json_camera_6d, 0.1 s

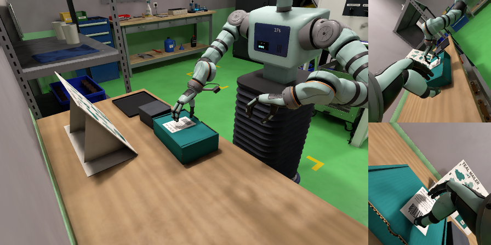R -2 -21 907, -11 91 41, -76 18 -62, 63, tips 13 0 104, 18 75 106, 4 75 105. L 239 -17 742, -25 73 64, 82 50 -26, 30, tips 13 -18 104, 18 -61 105, 3 -61 105. Base. Camera 1355, -4 -85 -52
{"right": {"position": [-0.002, -0.021, 0.907], "rotation": [0.637, 0.378, -0.672, -0.763, 0.185, -0.620], "gripper": 0.063, "thumb": [0.013, 0.000, 0.104], "index": [0.018, 0.075, 0.106], "middle": [0.004, 0.075, 0.105]}, "left": {"position": [0.239, -0.017, 0.742], "rotation": [0.510, -0.464, 0.724, 0.824, 0.505, -0.257], "gripper": 0.030, "thumb": [0.013, -0.018, 0.104], "index": [0.018, -0.061, 0.105], "middle": [0.003, -0.061, 0.105]}, "base": [0.000, 0.000, 0.000]}

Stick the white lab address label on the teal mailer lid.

{"right": {"position": [-0.009, -0.023, 0.900], "rotation": [0.637, 0.376, -0.673, -0.771, 0.293, -0.565], "gripper": 0.060, "thumb": [0.013, 0.002, 0.104], "index": [0.017, 0.075, 0.106], "middle": [0.004, 0.075, 0.106]}, "left": {"position": [0.239, -0.017, 0.742], "rotation": [0.510, -0.464, 0.724, 0.824, 0.504, -0.258], "gripper": 0.030, "thumb": [0.013, -0.018, 0.104], "index": [0.018, -0.060, 0.105], "middle": [0.003, -0.061, 0.105]}, "base": [0.000, 0.000, 0.000]}
